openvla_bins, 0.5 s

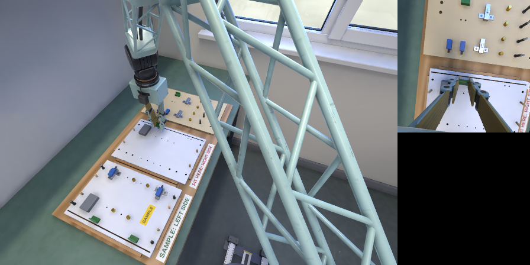R -191 -46 902, 0 63 78, 93 29 -24, 29. Camera 750, 0 -63 -78

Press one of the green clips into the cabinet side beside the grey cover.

128 132 132 128 128 128 0
